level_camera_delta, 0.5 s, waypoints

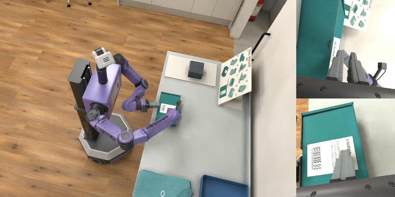R 284 1538 855, 12 76 63, 98 0 -20, 0. L 171 1526 889, 99 8 12, 8 -100 -2, 15. Base. Camera 1630, 6 85 52, 100 -7 0

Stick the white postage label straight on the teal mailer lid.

R445496512500499500529 L499499500500500500500 B500500500
